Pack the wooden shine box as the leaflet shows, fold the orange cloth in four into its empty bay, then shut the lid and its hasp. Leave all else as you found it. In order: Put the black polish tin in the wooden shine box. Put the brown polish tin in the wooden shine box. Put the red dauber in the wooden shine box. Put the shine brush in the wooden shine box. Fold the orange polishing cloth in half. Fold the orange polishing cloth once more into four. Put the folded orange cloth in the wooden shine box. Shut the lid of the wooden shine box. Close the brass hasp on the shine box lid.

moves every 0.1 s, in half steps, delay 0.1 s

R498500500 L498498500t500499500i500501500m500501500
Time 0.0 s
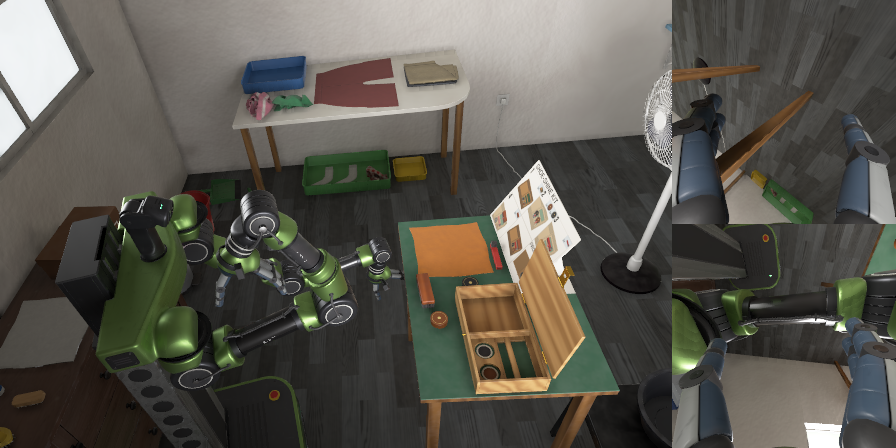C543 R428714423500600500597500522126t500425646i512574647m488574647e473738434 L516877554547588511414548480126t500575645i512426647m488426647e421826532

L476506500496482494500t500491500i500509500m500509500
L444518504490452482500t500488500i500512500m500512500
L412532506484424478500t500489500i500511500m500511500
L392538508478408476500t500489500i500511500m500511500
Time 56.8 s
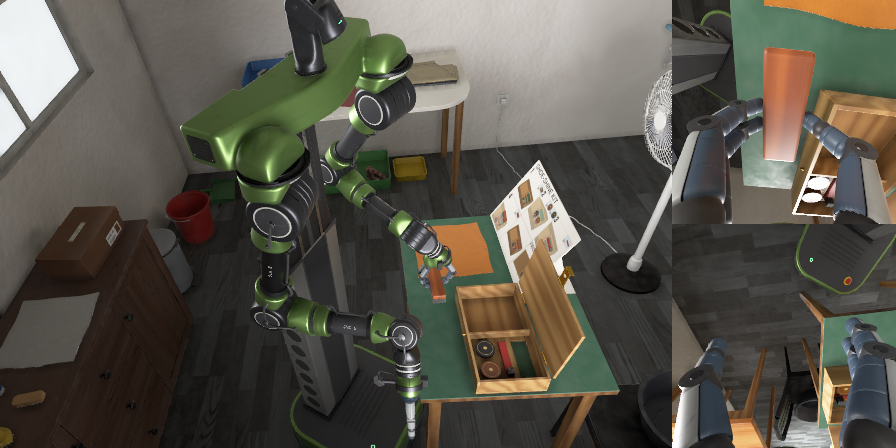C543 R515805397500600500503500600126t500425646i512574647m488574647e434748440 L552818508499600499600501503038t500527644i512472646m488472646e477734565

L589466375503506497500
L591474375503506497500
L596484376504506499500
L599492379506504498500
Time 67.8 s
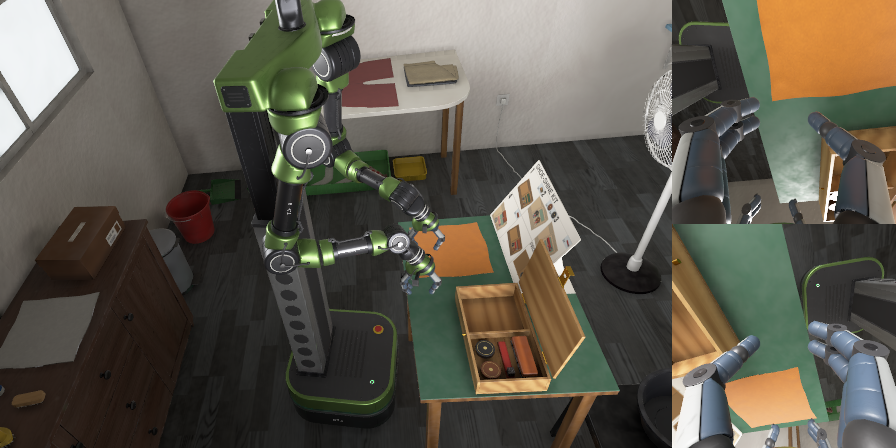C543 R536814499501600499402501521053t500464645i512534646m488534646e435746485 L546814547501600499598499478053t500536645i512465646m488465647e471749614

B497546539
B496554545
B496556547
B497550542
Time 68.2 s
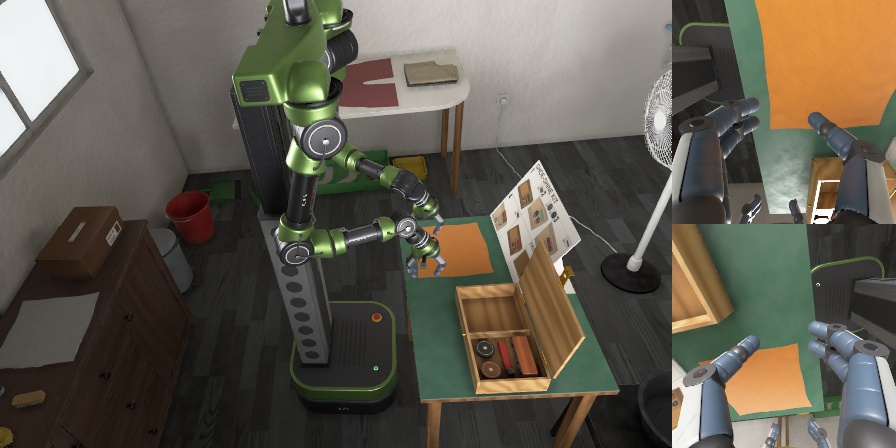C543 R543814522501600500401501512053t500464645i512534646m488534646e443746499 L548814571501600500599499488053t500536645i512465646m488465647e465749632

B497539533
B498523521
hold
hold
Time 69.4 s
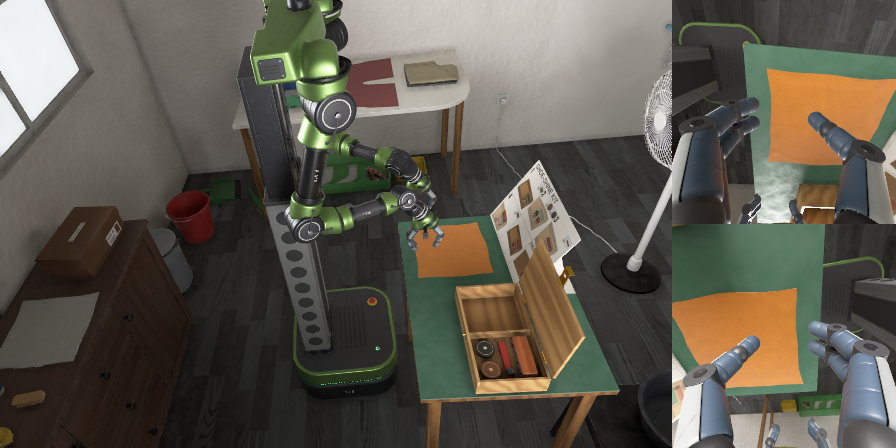C543 R546814549501600500400501502053t500464645i512534646m488534646e449746515 L546814598501600500600499498053t500536645i512465646m488465647e459749649

R498508499e500508500 L498508499e500508500
R499522502e500524500 L499522502e500524500
R499540502e500542500 L499542502e500542500
R499554502e500554500 L499554502e500554500
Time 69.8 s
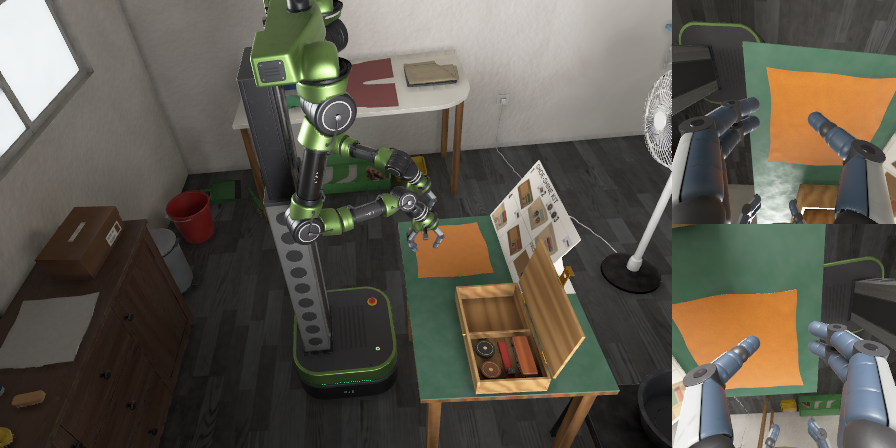C543 R546815548501600500400501502053t500464645i512534646m488534646e449747515 L546815598501600500600499498053t500536645i512465646m488465647e459750649

R498556499e500558500 L498556499e500558500
R498546499e500550500 L498546499e500550500
R498528499 L498528499
hold
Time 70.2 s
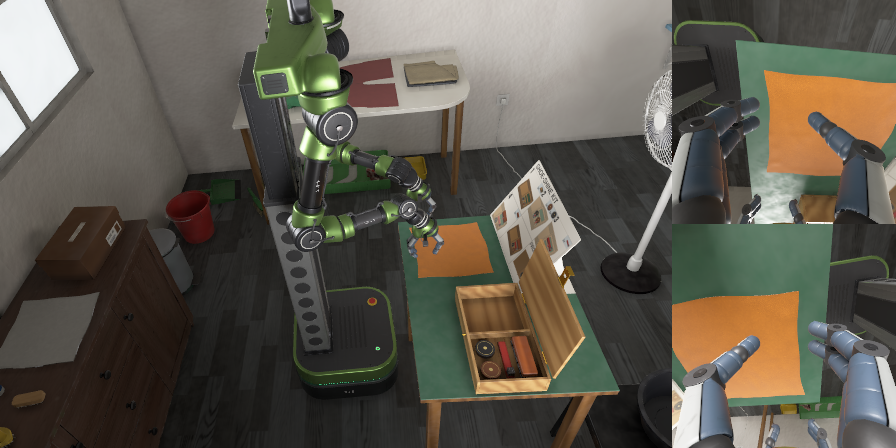C543 R546823549501600500400501502053t500464645i512534646m488534646e449755515 L546823598501600500600499498053t500536645i512465646m488465647e459759649

hold
hold
hold
hold
R499522497 L499522497
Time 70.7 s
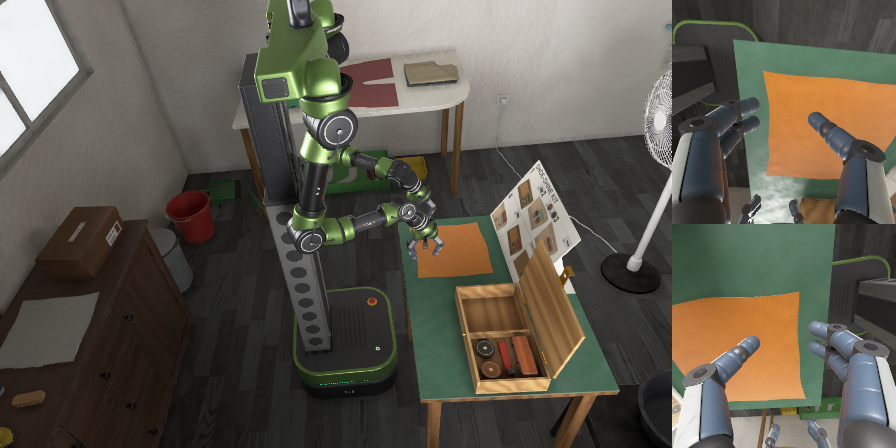C543 R546825549501600500400501502053t500464645i512534646m488534646e449757515 L546825598501600500600499498053t500536645i512465646m488465647e459760649

R499546496 L499544496500498500500
R500564494500498500500 L498564495
R500570494 L498570493
R500570494 L498570495500498500500
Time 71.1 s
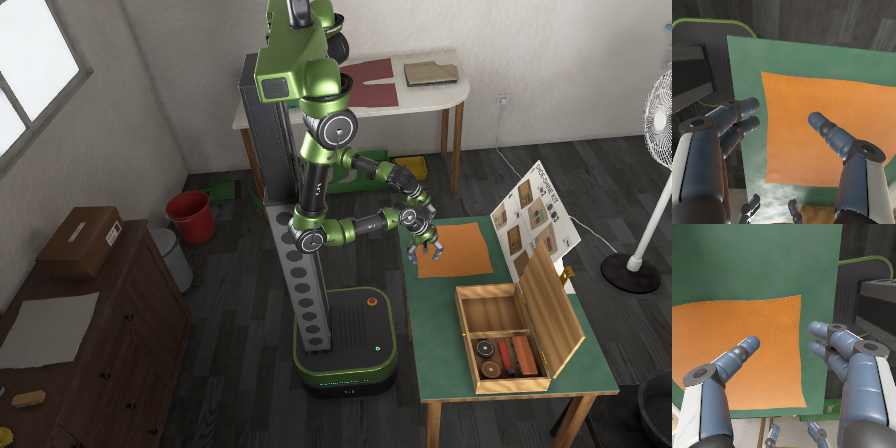C543 R546831548501600500400501501053t500464645i512535646m488535646e450757516 L546831597501600500600499499053t500536645i512465646m488465647e460761648

R499566496500498500500 L498566495
R499556497 L497554497
R499542497 L499542497
R500526500t500504500i500497500m500497500 L500526500t500496500i500503500m500503500
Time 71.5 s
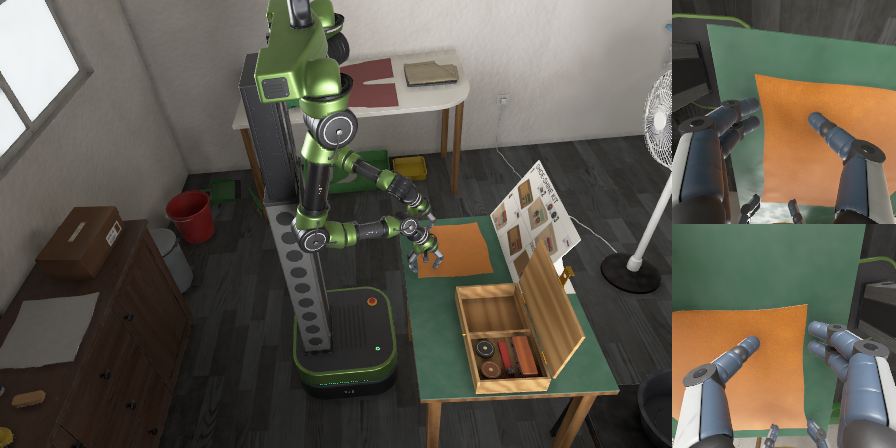C543 R546842547501600500400501500053t500464645i512535646m488535646e452758517 L546842596501600500600499500053t500536645i512465646m488465647e462761647

R504514499t500503500 L502514501t500497500
R506510500i500498501m500498501 L504510501t500498500i500502500m500502500
R508510501t500508499i500494500m500494500 L508510501t500494500i500505500m500506500
R511510500t500512497i500490499m500490499 L510510501t500490498i500508499m500509499
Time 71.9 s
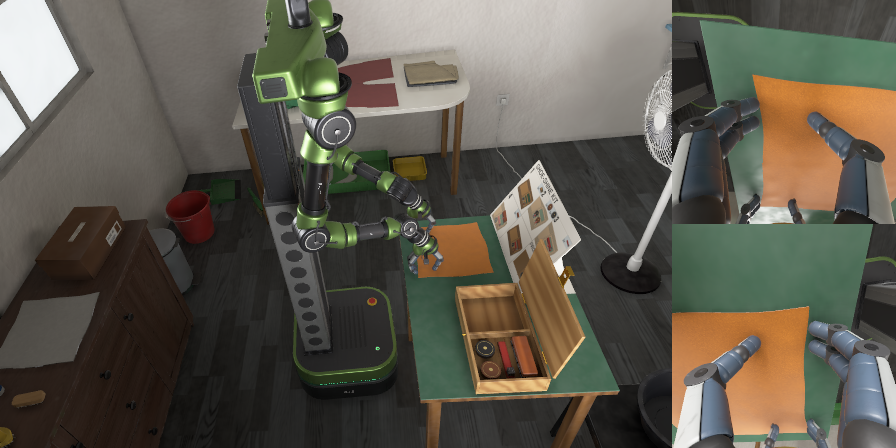C543 R546843547500600500400500500053t500466645i512535646m488535646e453758518 L546843596501600500600499500053t500535645i512465646m488465646e463761646

R511510500t500513497i500488498m500488498 L511510500
R513510500t500510498i500487499m500487499 L510510501t500489498i500510499m500512499
R515508499t500506499i500486499m500487499 L513508500t500491498i500509499m500515498
R513508498t500505499i500486499m500491499 L515508501t500492499i500507499m500517499
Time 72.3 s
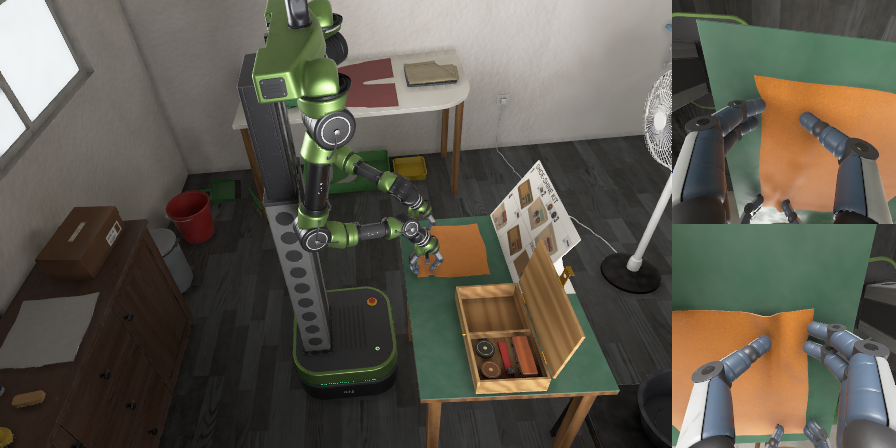C543 R547844547499600500400499500034t500479643i512534645m488526645e454759519 L547844596500600500600500499039t500524643i512473645m488464646e464762645

R515508499t500505499i500484498m500493499 L515508501t500494499i500506499m500518498
R515508499i500482498 L515508501t500495499i500505499m500517498
R515508499t500504500m500496500 L514508503t500498500i500503500m500514499
R515508499t500503500i500484499m500497500 L514506503t500498500i500504500m500515499
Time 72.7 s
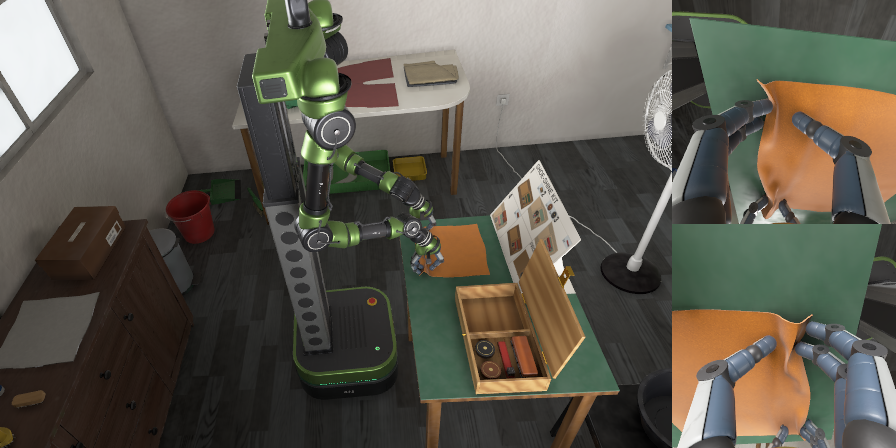C543 R548844547499600499400499500024t500484642i512530645m488519644e455759519 L548844596500600499600500499024t500517642i512480644m488471645e465762644

R515506499t500503500i500485499m500496500 L512506502i500502501m500510500
R515506499t500503499 L512506502t500496500i500504500m500513499
R515508499i500483498m500497500 L512506502t500498500i500502500m500512499
R515508501t500503499i500484497m500497499 L515506501t500497500i500504499m500514498
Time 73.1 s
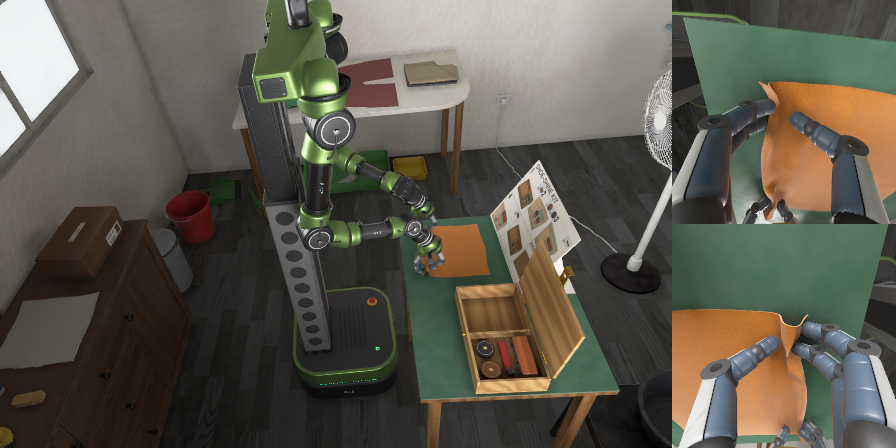C543 R549843547500600499400500500016t500487641i512526646m488515644e456759520 L549843596500600499600500500019t500514642i512483645m488473646e465762644

R513506500t500500501i500489499m500499500 L515506501t500499500i500502499
R513504500t500503500i500490498m500496499 L515504501t500497499i500504499m500512498
R511504500t500503500 L512504502t500496499i500504499m500510498
R511504500t500504499i500496499m500492499 L510502501t500496499i500504500m500508499
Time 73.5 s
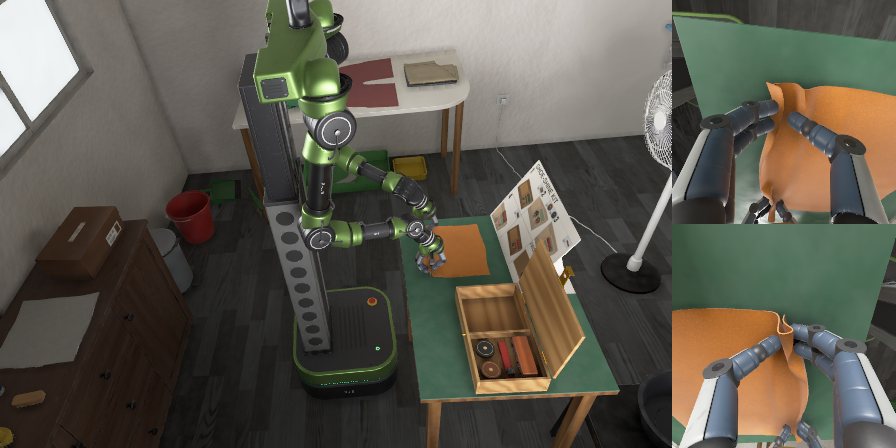C543 R551844547500600500400500500009t500489642i512513644m488518644e457760520 L551844596500600500600500500009t500512642i512486644m488484644e466762643

R511504500m500492499 L508502501t500496499i500504499m500506499
Rt500502500i500498500m500492499 L506500500t500497500i500504500m500505500
Rt500502500i500498500 Lt500497500
Rt500502500i500498500m500493499 Li500504499m500504499
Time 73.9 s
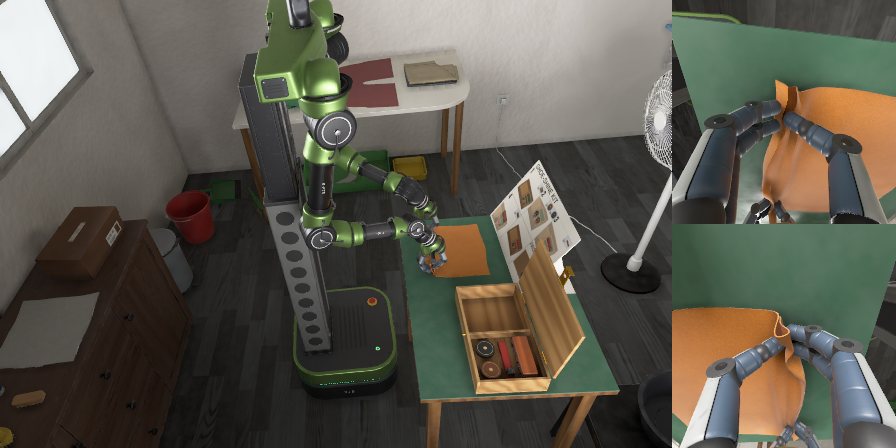C543 R552844547500600500400500500002t500492641i512510643m488513644e458760521 L552844596501600500600499500001t500508641i512489644m488490644e467762643

Rt500502500i500497500m500494499 Lt500496499i500505499m500505499
Rt500502500 Li500506499
Rt500503500i500497500m500494500
R503498499t500503499m500494499 L499498502t500496499i500506498m500505498
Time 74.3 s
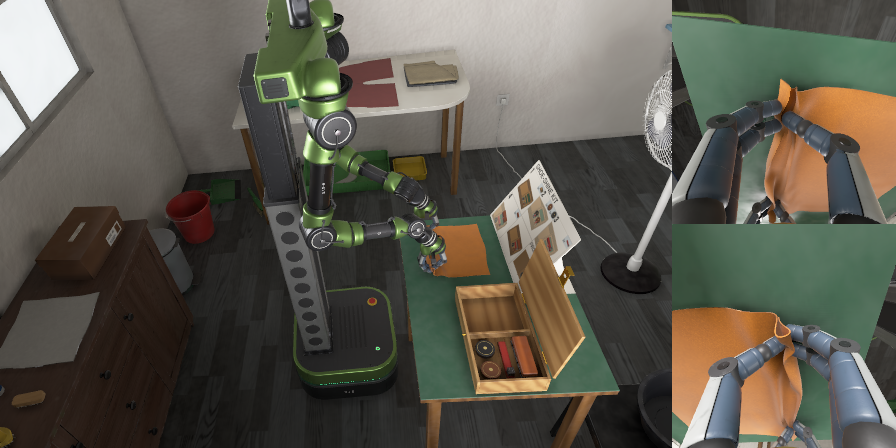C543 R552844547500600500400500500000t500493641i512508644m488512644e458760521 L553844596501600500600499500000t500507641i512490645m488491644e467762643

R503492499t500503499i500497499m500493499 L501492503i500506498
R506478500t500504499i500496499 L506478502i500506498
R509462499m500495499 L508464501t500496499
R506464500i500495499m500495499 L506466500m500505499
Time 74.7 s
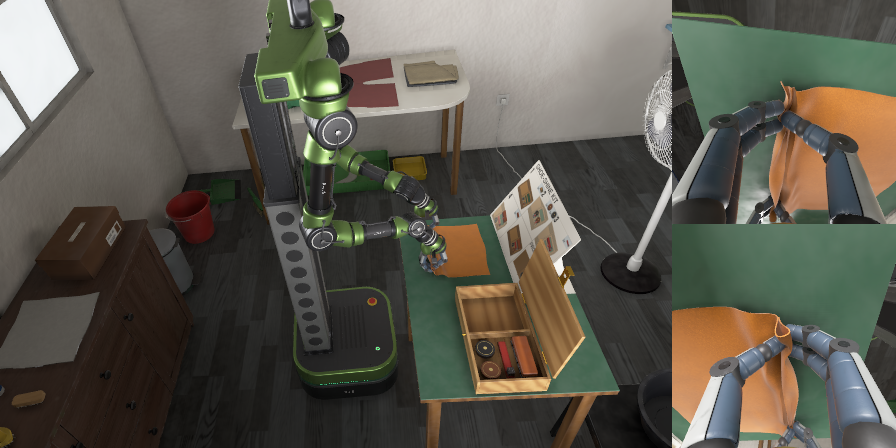C543 R553842547501600500400501500000t500494642i512508644m488508644e457760521 L553842596501600500600499500000t500506641i512492644m488492644e467762643

Rt500505498 Li500505499
Ri500494498m500494498 L500490500i500506498
Rt500506498 Lt500495498m500506498
R500498500
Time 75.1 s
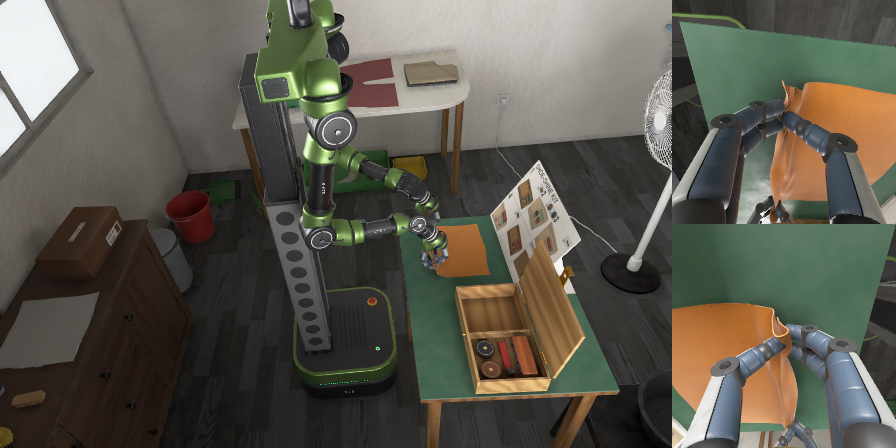C543 R554838547501600500400501500000t500494642i512507645m488508645e457760521 L554839596501600500600499500000t500506642i512492645m488493645e466762643

Li500506498
Ri500494498m500494498 Lt500494498
R513482500t500507497 L513484500
R532460501 L532462501
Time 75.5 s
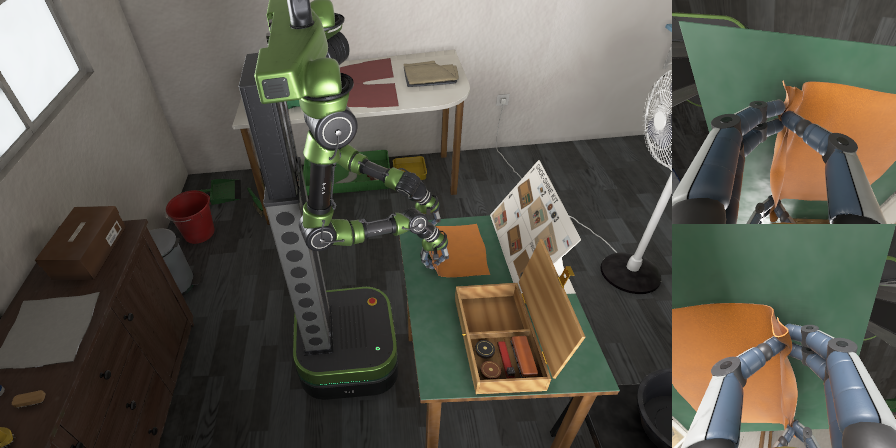C543 R554838547501600500400501500000t500494643i512508645m488508645e457760521 L554838596501600500600499500000t500506642i512492645m488493645e466762643

R557446501m500493498 L555446500i500507497
R575446499 L572446500m500507497
R587462499i500493498 L585462500t500494497
R594478499 L591478500
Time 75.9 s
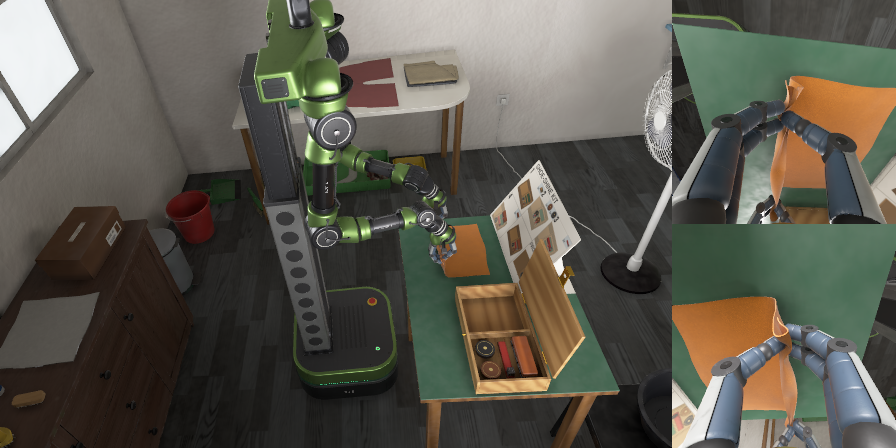C543 R563831547501600500400501500000t500494643i512508645m488507645e462761523 L562831596501600500600499500000t500506643i512492645m488493645e470762640

R594500499i500493497 L593500501
R592520499t500508497m500493497 L590518502
R578540500i500493497 L578540500
R566554500 L563554501
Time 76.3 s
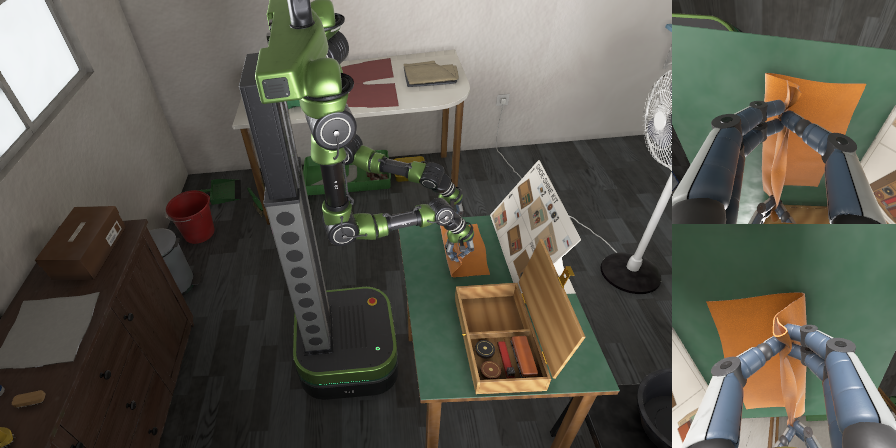C543 R578831547500600500400500500000t500494643i512507645m488507645e475762527 L577831596500600500600500500000t500506642i512492645m488493645e481762634

R547558500 L544558501
R530558500 L527556501
R517542500499500496500t500505498i500496498m500496498 L516542502499500496500t500497498i500504498m500503498
R511524500501500492500t500495500i500504500m500504500 L511524500500500494500t500506501i500496500m500495500
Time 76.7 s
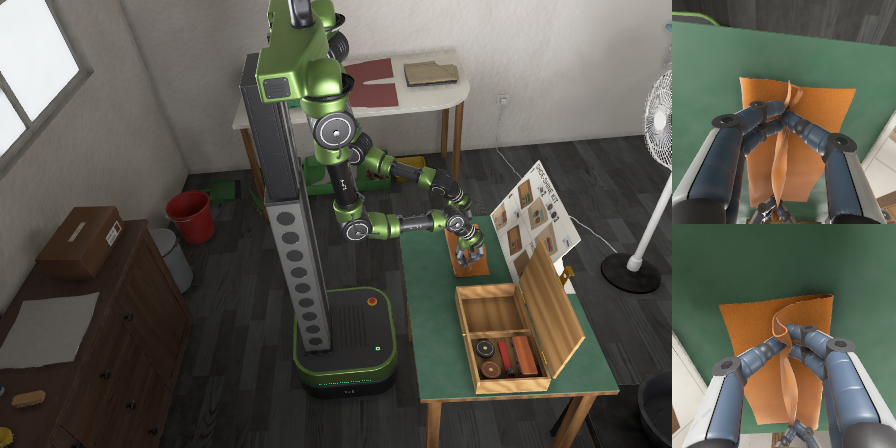C543 R585841547500600500400500500000t500494643i512507645m488507645e485762529 L585840596500600500600500500000t500506642i512492645m488493645e490760630

R510508501500500489500t500486502i500512501m500512501 L508508501500500489500t500514503i500488501m500488502
R508502501500500487500t500484502i500513501m500514501 L509500499500500487500t500516503i500487501m500486502
R511498500500500487500 L511498500500500487500
R515498501500500487500 L515498499500500489500t500506501i500495501
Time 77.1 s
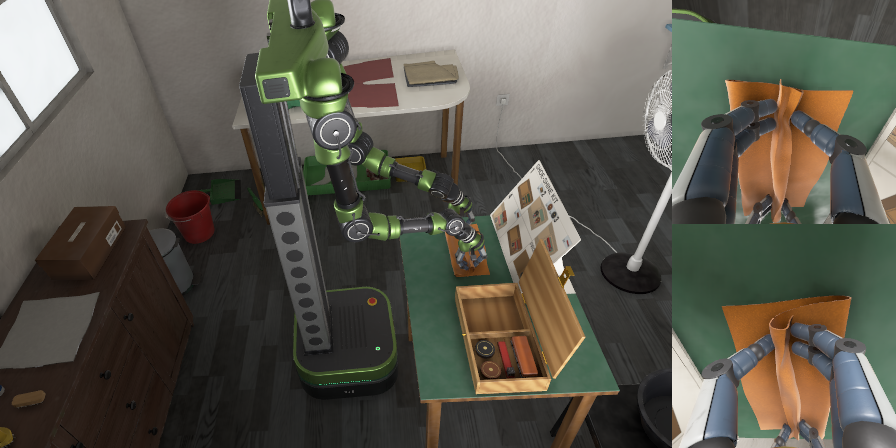C543 R587843547506600500400506500019t500481645i512517646m488518646e486762530 L587842596505600500600495500019t500519645i512482646m488482646e491760630

R523498500500500489500m500502500 L523498502500500489500m500498500
R532498501499500491500 L532498501499500491500
R538498501501500492500 L538498501501500492500
R540498500501500492500 L542498500501500492500
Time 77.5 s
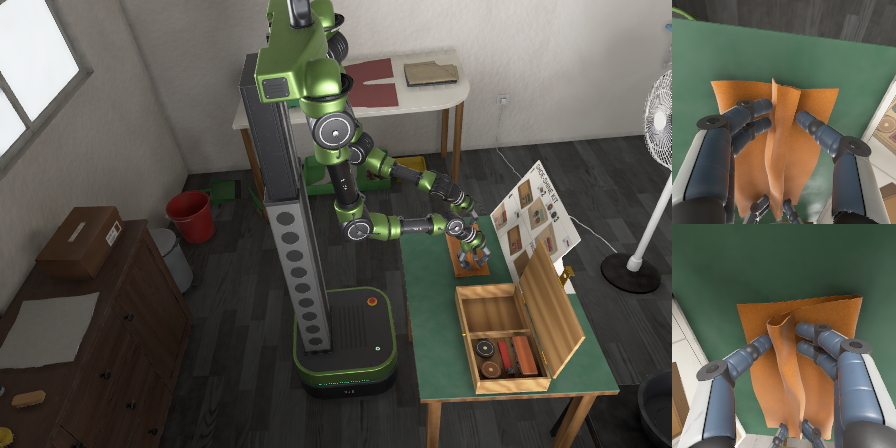C543 R591842547511599500401511500027t500478645i512521647m488521646e487762530 L591842596511599500599489500026t500522646i512479647m488479647e492760630

R540498500501500492500 L542498500501500492500
R542498500501500492500 L542498500499500491500
R542498500501500492500 L540498501499500491500
R542496500499500491500 L540498501499500491500
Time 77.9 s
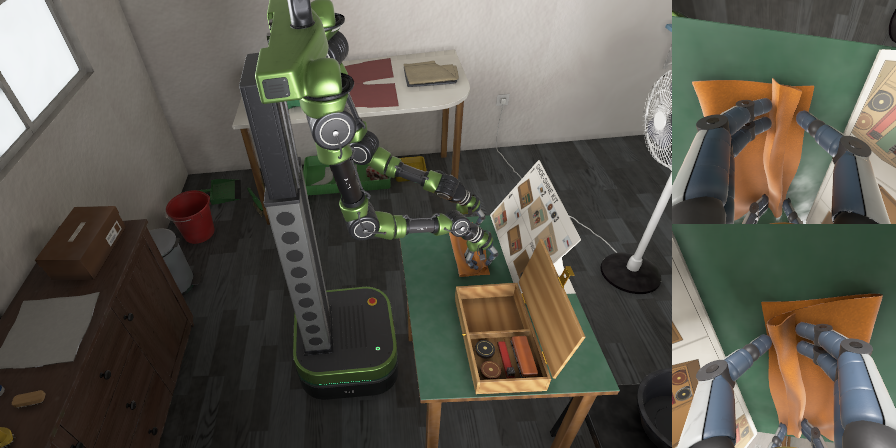C543 R597842547515599500401515500027t500478645i512521647m488521646e491761531 L597842596514599500599486500026t500522646i512479647m488479647e497759628

R542498500499500491500 L542498500501500492500
R542496500499500491500t500498500i500502500m500502500 L542496500501500492500t500501500i500499500m500498500
R538486501t500490500i500511500m500510500 L539486499501500492500t500510500i500489499m500490500
R532470501500500494500i500512500m500511500 L532470501i500487499
